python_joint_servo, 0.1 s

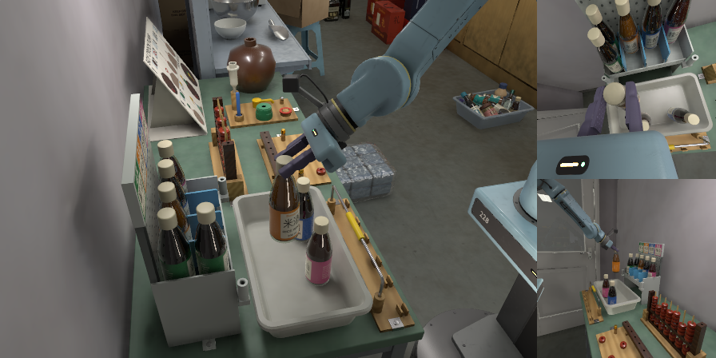R joints 22 23 27 115 49 -17 135, 651 -10 329, 81 -2 -59, -3 -100 0, 27. Torso joints 573. Base. Camera 781 545 726, -15 -78 -61, -98 20 -2
arm.servo_j([0.385, 0.406, 0.473, 2.002, 0.848, -0.289, 2.362])
arm.gripper.move(0.027)
torso.move(0.573)
base.move(0.000, 0.000, 0.000)

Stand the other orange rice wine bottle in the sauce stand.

arm.servo_j([0.585, 0.435, 0.662, 1.960, 0.609, -0.139, 2.332])
arm.gripper.move(0.017)
